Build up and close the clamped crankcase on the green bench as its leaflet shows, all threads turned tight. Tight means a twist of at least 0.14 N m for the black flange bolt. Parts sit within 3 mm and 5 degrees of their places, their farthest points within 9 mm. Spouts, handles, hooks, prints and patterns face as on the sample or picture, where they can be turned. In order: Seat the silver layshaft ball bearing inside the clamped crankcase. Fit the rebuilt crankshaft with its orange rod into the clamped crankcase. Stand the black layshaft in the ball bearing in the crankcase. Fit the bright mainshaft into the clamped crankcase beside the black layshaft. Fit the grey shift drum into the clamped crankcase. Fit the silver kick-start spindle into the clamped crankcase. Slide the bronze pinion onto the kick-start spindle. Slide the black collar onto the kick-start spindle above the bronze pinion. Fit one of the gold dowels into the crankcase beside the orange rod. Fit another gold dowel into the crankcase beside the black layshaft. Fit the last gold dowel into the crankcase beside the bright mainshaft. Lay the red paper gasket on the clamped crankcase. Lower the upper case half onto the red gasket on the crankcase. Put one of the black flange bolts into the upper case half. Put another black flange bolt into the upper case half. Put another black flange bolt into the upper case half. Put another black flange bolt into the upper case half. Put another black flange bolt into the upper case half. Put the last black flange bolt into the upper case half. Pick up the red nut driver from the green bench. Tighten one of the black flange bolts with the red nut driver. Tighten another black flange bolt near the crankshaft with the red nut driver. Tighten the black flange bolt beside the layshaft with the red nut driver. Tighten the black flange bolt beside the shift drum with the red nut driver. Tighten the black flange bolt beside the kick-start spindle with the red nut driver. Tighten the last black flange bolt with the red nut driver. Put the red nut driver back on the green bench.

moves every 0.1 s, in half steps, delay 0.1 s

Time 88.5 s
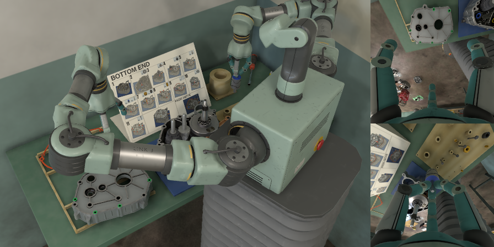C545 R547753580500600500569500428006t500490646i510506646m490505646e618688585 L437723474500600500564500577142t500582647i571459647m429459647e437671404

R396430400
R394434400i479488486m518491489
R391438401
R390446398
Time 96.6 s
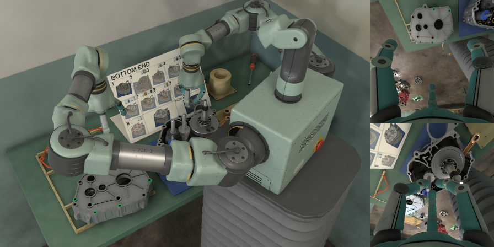C545 R506758547500600500568500426018t500483647i515508647m485509646e569691584 L437723474500600500564500577142t500582647i571459647m429459647e437671403

R599486608t500499500i501501500m499500500
R605492602500498500500
R610496595
R614504590
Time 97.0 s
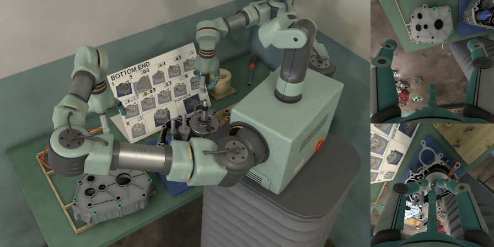C545 R519756563500600500568500426020t500482647i515509647m485509646e585690587 L437723474500600500564500577142t500582647i571459647m429459647e437671403

R618508585
R619514584
R618516585
R615518587
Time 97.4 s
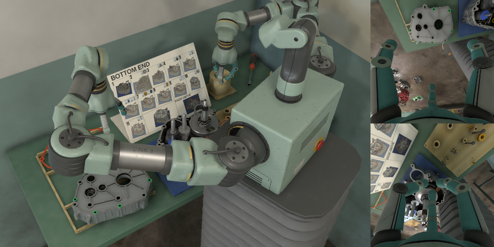C545 R537757577500600499568500427020t500482647i516509647m484509646e607690587 L437723474500600500564500577142t500582647i571459647m429459647e437671403

R615520587501498498500t500499500i501500500m499501500
R613522586
R613524586
R613526588
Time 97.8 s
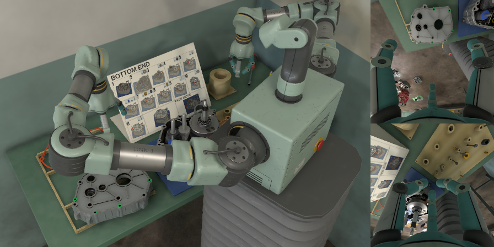C545 R555761591500600499569500427022t500481647i516509647m484509646e625692583 L437723474500600500564500577142t500582647i571459647m429459647e437672404

R613526588
R612528590502498501500
R611532587
R609536586
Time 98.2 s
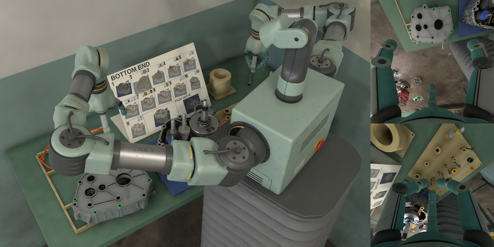C545 R572765605500600499569499428022t500481647i517509647m484510646e636693578 L437723474500600500564500577142t500582647i571459647m429459647e437672404

R603544580t500499500i501501500m499500500
R592554574
R573558556
R547552534e489506507
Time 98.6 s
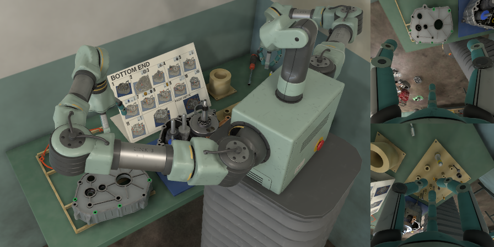C545 R588772619499600499569500428023t500480647i517510647m483510646e641695575 L437723474500600500564500577142t500582647i571459647m429459647e437672404

R524536517e488500510
R509520505
hold
R501502498
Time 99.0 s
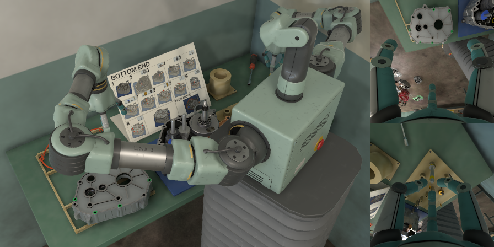C545 R594780623500600500569500428024t500480647i517510647m483510647e641695576 L437723474500600500564500577142t500582647i571459647m429459647e437671404

hold
hold
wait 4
R498496493
hold
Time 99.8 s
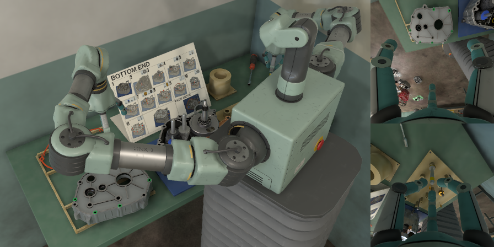C545 R594780624500600500569500428024t500480647i517510647m483510647e640695576 L437723474500600500564500577142t500582647i571459647m429459647e437671404

R498496493
hold
hold
hold
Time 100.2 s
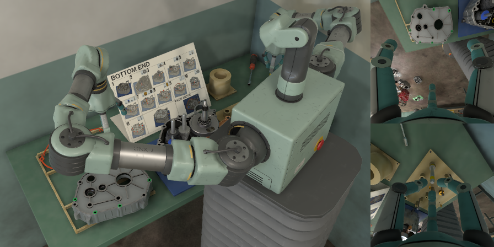C545 R594780623500600500569500428024t500480647i517510647m483510647e640695576 L437723474500600500564500577142t500582647i571459647m429459647e437671404

R499504496
R499514496
R499528496
R499534497
R501534498
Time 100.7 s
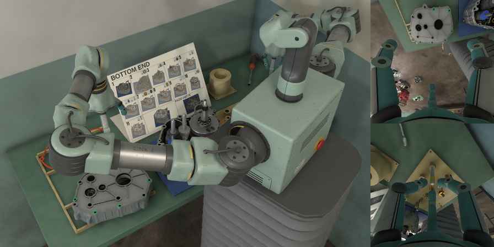C545 R594784623500600500569500428024t500480647i517510647m483510647e639696577 L437723474500600500564500577142t500582647i571459647m429459647e437671404

R499528497t500504500i496498500m504498500
R499518497t500505500
Rt500505500i495497500m504498500
R501502496t500505500i495497500m504498500
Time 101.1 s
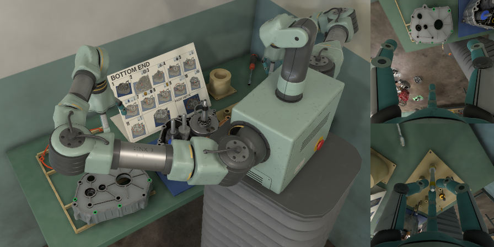C545 R593788623500600500569500428017t500484647i515509647m486508647e638697577 L437723474500600500564500577142t500582647i571459647m429459647e437671404

Rt500505500i495497500m504498500
Rt500505500i495497500m504498500
Rt500500499i500500499m505497500
Rt500506497i492495495m507496496
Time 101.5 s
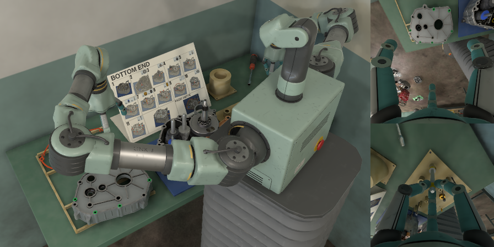C545 R593788623500600500569500428010t500488647i511507648m488507647e638697577 L437723474500600500564500577142t500582647i571459647m429459647e437671404

Rt500512493i484491489m514492490
R501496498
R499482497i484492491
R499466497
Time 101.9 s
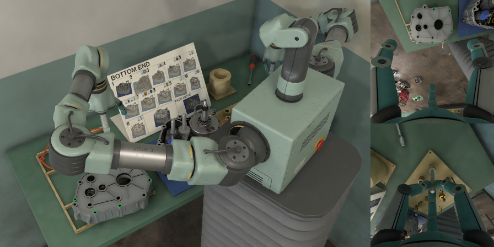C545 R594789623500600500569500428007t500489646i510506646m490506646e638697577 L437723474500600500564500577142t500582647i571459647m429459647e437671404

R499444497i485491491
R498428495
R485412477t500511494m515492491
R471402457t500513493i483490489m516491490
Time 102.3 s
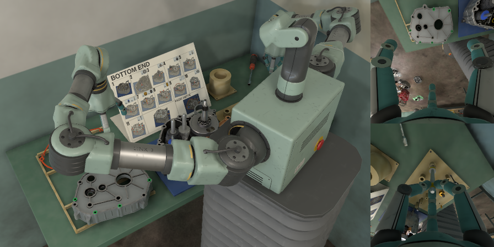C545 R593779622500600500569500428007t500489646i510506646m490506646e641695576 L437723474500600500564500577142t500582647i571459647m429459647e437671403

R451398431t500514492i481489487m518490488
R437402411t500515492i480488487m519489488
R428408395
R421414388
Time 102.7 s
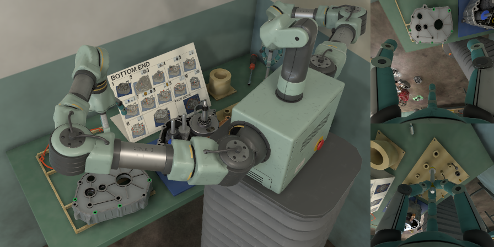C545 R586766613500600500569500428007t500489646i510506646m490506646e644694574 L437723474500600500564500577142t500582647i571459647m429459647e437671404

R419420383
R417424383
R415426382
R415428382e435472532
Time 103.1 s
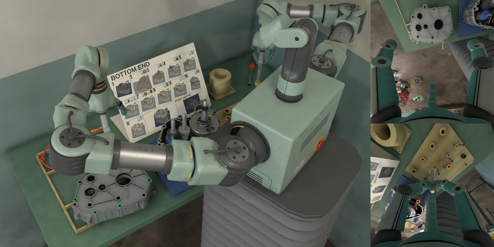C545 R571753593500600500569500428007t500489646i510506646m490506646e640691576 L437723474500600500564500577142t500582647i571459647m429459647e437671404

R413428381
R415430382
R413430381
R411432382
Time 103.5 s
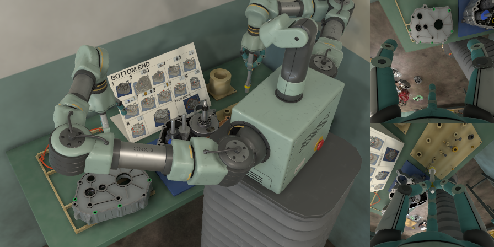C545 R559743577500600500569500428007t500489646i510506646m490506646e632688580 L437723474500600500564500577142t500582647i571459647m429459647e437671404

R407444381
R405456380
R401478379e339476522
R400494378e329486512
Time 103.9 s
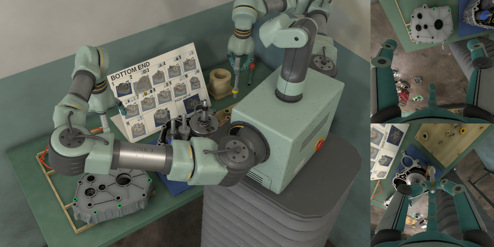C545 R545735559500600501569500428007t500489646i510506646m490506646e612682586 L437723474500600500564500577142t500582647i571459647m429459647e437671404

R398512378e321498501
R399526380e318512487
R400540383e322524476
R402552388
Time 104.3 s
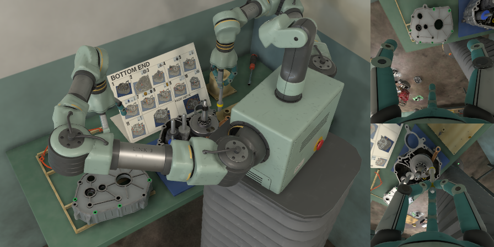C545 R529737541501600501570500428007t500489646i510506646m490506646e585680587 L437723474500600500564500577142t500582647i571459647m429459647e437671404

R412572396m519490487
R423586408
R445596433
R466594458
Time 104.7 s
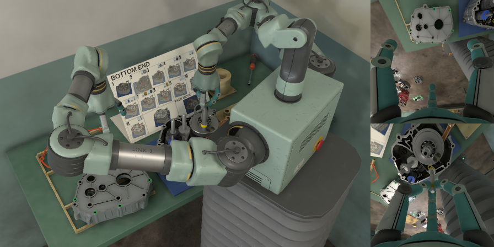C545 R514749525501600500569500428007t500489646i510506646m490506646e560687581 L437723474500600500564500577142t500582647i571459647m429459647e437671403

R486578480
R498558493
R503534497
R503518499
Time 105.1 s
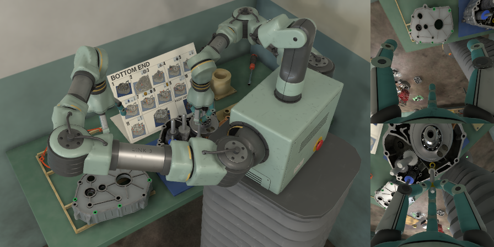C545 R511761521500600500569500428007t500489646i510506646m490506646e552697577 L437723474500600500564500577142t500582647i571459647m429459647e437671403

hold
hold
hold
hold
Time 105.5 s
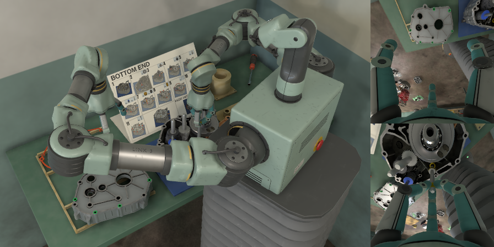C545 R511763521500600500569500428007t500489646i510506646m490506646e552699577 L437723474500600500564500577142t500582647i571459647m429459647e437671403

hold
hold
hold
R506498502
hold
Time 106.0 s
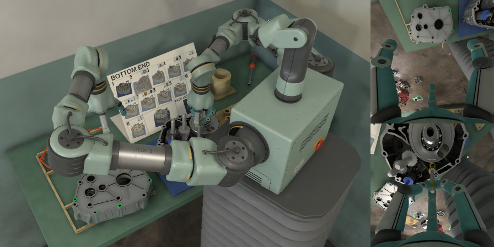C545 R511763521500600500569500428007t500489646i510506646m490506646e552699577 L437723474500600500564500577142t500582647i571459647m429459647e437671403

R506498502
hold
hold
hold
R504504501501504498500
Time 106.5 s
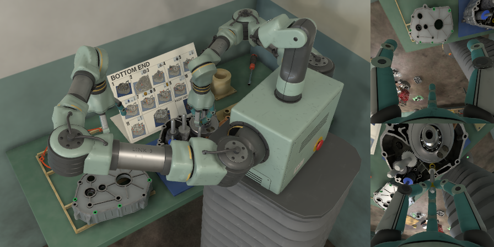C545 R512763521500600500569500428007t500489646i510506646m490506646e553699578 L437723474500600500564500577142t500582647i571459647m429459647e437671403

R504510501501506498500
R504522501501506498500
R503530499501504498500
R503532499
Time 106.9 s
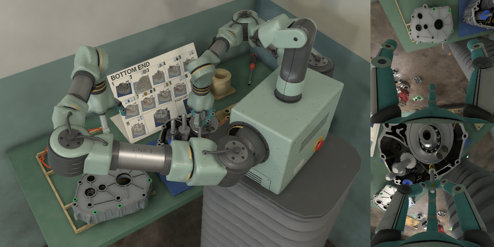C545 R512766522501600500568500426007t500489646i510506646m490506646e553700577 L437723474500600500564500577142t500582647i571459647m429459647e437671403

R503530499
R504528499
R504526499
R504524499
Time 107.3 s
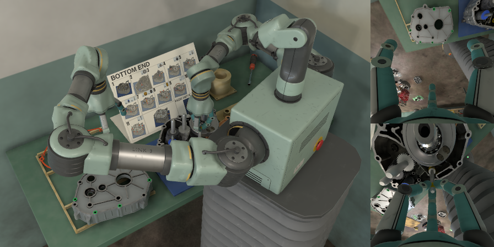C545 R512771521502600501567499426007t500489646i510506646m490506646e553703577 L437723474500600500564500577142t500582647i571459647m429459647e437671403

R504520501
R502512501
R504508499
hold
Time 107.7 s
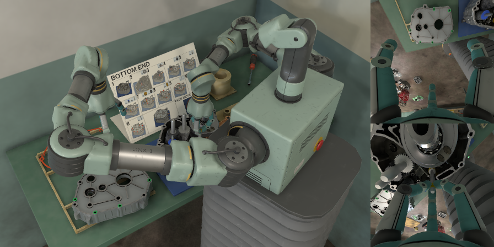C545 R512773521501600501567500426007t500489646i510506646m490506646e553706577 L437723473500600500564500577142t500582647i571459647m429459647e437671403

hold
R504504501
R504500499t500511494i484492490m515493491
R504498499t500504498i494497497m505497497
R504496499t500499500i501500500m499500500
Rt500498500i502501500m499501500
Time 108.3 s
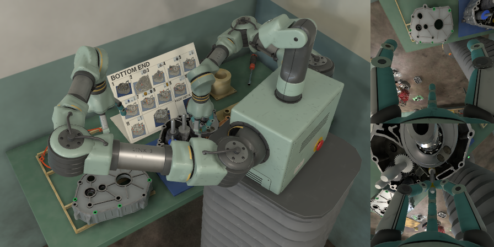C545 R512773521501600501567500426008t500489646i511506646m489506646e553705577 L437723474500600500564500577142t500582647i571459647m429459647e437671404

Rt500497500i503501500m498501500
Rt500497500m498501500
hold
Ri501501500
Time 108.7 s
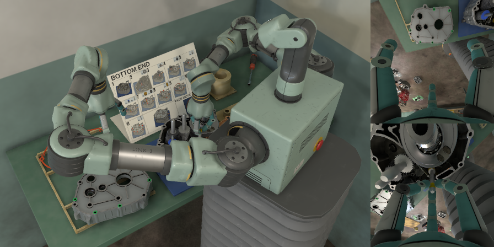C545 R512773521502600501567499426014t500485646i513507647m487507646e553705577 L437723474500600500564500577142t500582647i571459647m429459647e437671403

Rt500499500
R503496499t500499500i501501500m499501500
R503484499
R502468501499500502500t500499500
R504442501
R508420507499496504500t500499500m499501500
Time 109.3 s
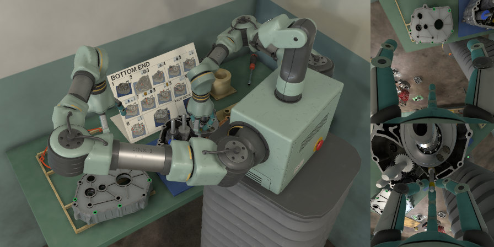C545 R512772521502600501567499426017t500484646i515508647m486508646e553704577 L437723474500600500564500577142t500582647i571459647m429459647e437671403

R520402526499488502500
R535394551499476502500t500498500i501501500m498501500
R552408580500464500500
R568430601500452500500t500498500i502501500
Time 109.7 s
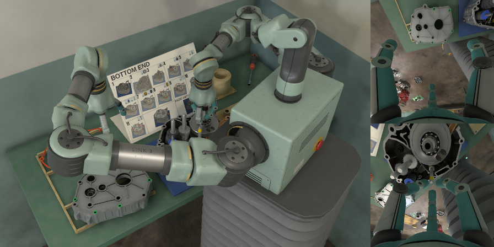C545 R514758525500600500571500429019t500482646i515508647m485509646e557695580 L437723474500600500564500577142t500582647i571459647m429459647e437671403

R578460613500444500500
R582484619500440500500t500498500i502501500m498501500
R585512616500438500500
R588534611500436500500t500498500i502501500m498501500
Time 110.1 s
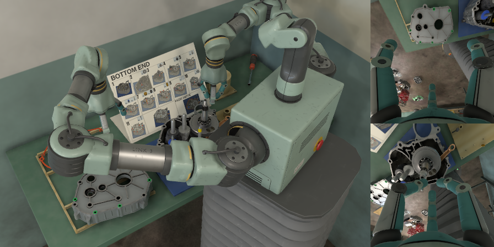C545 R524750541500600500587500451023t500480646i517510647m483510646e578686586 L437723474500600500564500577142t500582647i571459647m429459647e437671403

R585560599500436500500
R585576588500436500500t500498500i502501500m498501500
R589588577503438499500
R596590569503438499500t500498500i502501500m498501500
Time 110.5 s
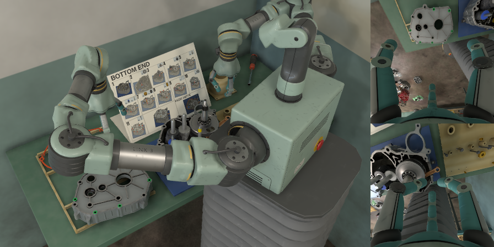C545 R537758558500600499599500483027t500478646i519511647m482511646e600688588 L437723474500600500564500577142t500582647i571459647m429459647e437671403

R606586560502438501500
R612582554502438501500t500498500i502501500m498501500
R619576547500438500500
R623572543500440500500i502501500
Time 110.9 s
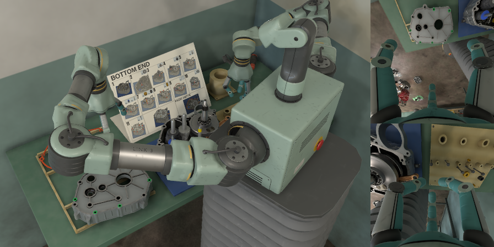C545 R555773570500600500598500520032t500476646i521512647m479512646e623694584 L437723474500600500564500577142t500582647i571459647m429459647e437671403

R626570539500440500500i501501500
R627568536502440501500t500498500i501501500m498501500
R628568534502440501500i501501500
R626568533502442501500
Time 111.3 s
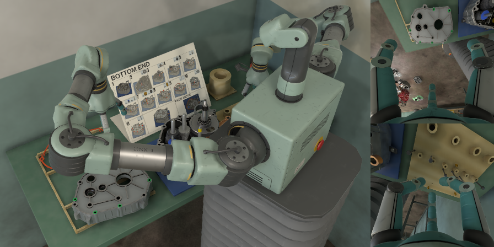C545 R571783576500600499588501547034t500475646i522513647m478512646e636696578 L437723474500600500564500577142t500582647i571459647m429459647e437671404

R619570530501446498500i501501500
R607572528501452498500
R576574519501466498500
R545572510502480501500
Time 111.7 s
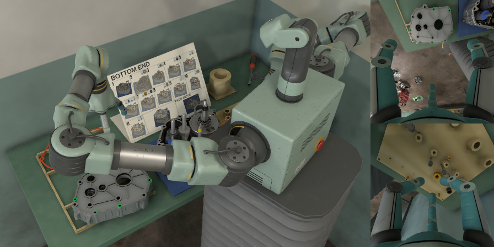C545 R590795581500600499571500571037t500473646i523513647m477513646e648697571 L437723474500600500564500577142t500582647i571459647m429459647e437671404

R520572503
R507570498
R503560497500498500500
R501548496
